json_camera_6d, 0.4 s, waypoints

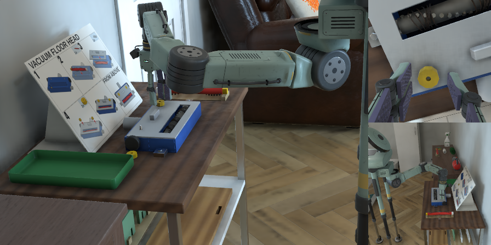R -75 -79 1827, 8 92 38, -56 35 -75, 46. Base. Camera 696, -8 -92 -38
{"arm": {"position": [-0.075, -0.079, 1.827], "rotation": [0.826, 0.150, -0.543, -0.557, 0.355, -0.751], "gripper": 0.046}, "base": [0.000, 0.000, 0.000]}

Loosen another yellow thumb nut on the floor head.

{"arm": {"position": [-0.074, -0.071, 1.830], "rotation": [0.830, 0.148, -0.538, -0.552, 0.357, -0.754], "gripper": 0.046}, "base": [0.000, 0.000, 0.000]}
